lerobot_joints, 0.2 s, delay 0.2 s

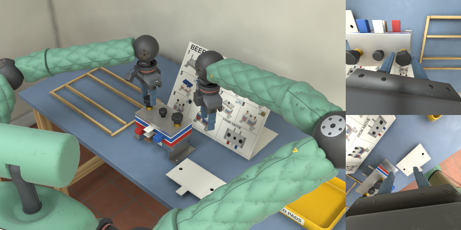R joints 152 48 -139 121 -56 77 105, 615 -271 228, 0 0 -100, -81 -58 0, 52. L joints 98 26 -81 100 99 -101 -142, 732 -22 177, 0 0 -100, 61 79 0, 47. Torso joints 464. Camera -460 -528 1145, 73 26 -63, 32 -95 -1
{"right_j1.pos": 152.5, "right_j2.pos": 48.3, "right_j3.pos": -139.2, "right_j4.pos": 120.5, "right_j5.pos": -55.9, "right_j6.pos": 76.5, "right_j7.pos": 105.3, "right_grip.pos": 47, "left_j1.pos": 97.9, "left_j2.pos": 25.8, "left_j3.pos": -80.7, "left_j4.pos": 100.2, "left_j5.pos": 99.1, "left_j6.pos": -101.1, "left_j7.pos": -141.9, "left_grip.pos": 42, "t1.pos": 463.9}

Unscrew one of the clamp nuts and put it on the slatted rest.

{"right_j1.pos": 152.5, "right_j2.pos": 48.3, "right_j3.pos": -139.2, "right_j4.pos": 120.5, "right_j5.pos": -55.9, "right_j6.pos": 76.5, "right_j7.pos": 105.3, "right_grip.pos": 47, "left_j1.pos": 98.0, "left_j2.pos": 25.8, "left_j3.pos": -80.8, "left_j4.pos": 100.2, "left_j5.pos": 99.2, "left_j6.pos": -100.8, "left_j7.pos": -136.7, "left_grip.pos": 26, "t1.pos": 464.0}
